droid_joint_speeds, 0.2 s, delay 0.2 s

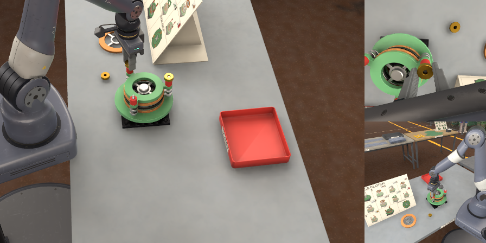R joints -17 28 108 0 44 -165, 404 104 947, 0 0 -100, -4 100 0, 28. Torso joints 541. Base. Camera -95 -1137 2277, 31 56 -77, 90 -44 5

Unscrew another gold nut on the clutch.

[0.00, 0.00, 0.00, 0.00, 0.01, -0.02, 0.61, 0.000, 0.000, 0.000, 0.00]
